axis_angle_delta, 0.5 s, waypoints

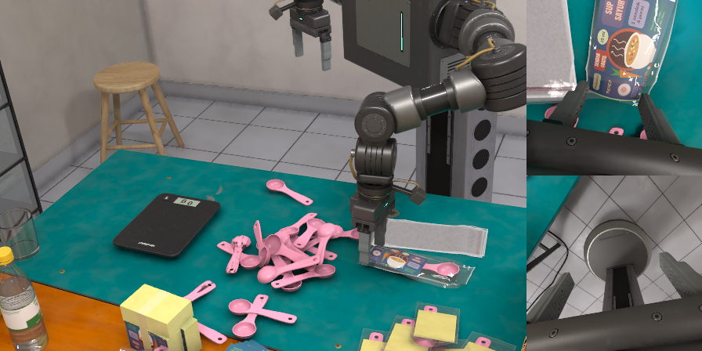R 314 -45 242, 0 0 -100, 0 -100 0, 110. L 502 436 28, 9 2 -100, 86 50 9, 65. Camera 1261 1470 962, -39 -77 -50, -86 50 -9

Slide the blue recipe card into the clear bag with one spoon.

right position: 0.0 0.0 0.0
left position: -0.5 0.8 -0.1; rotation: 0.90 0.24 -0.37 0.4; gripper: 6.5
